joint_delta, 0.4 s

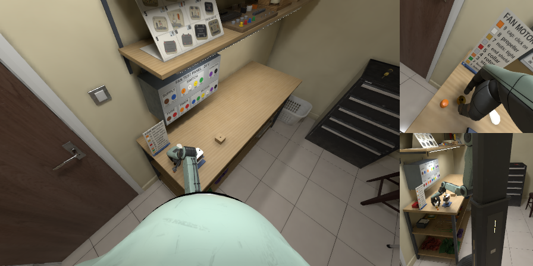R joints -13 8 83 25 -63 -45, 560 209 39, 0 0 -100, 61 79 0, 16, tips 19 32 149, 21 80 150, 8 52 89, -13 48 80. Torso joints 783. Base. Head 5 52. Camera 105 7 956, 61 5 -79, 9 -100 0

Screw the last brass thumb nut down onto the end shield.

R499502469507527486501t500500500i500500500m500500500r500500499 B500500500 E501500
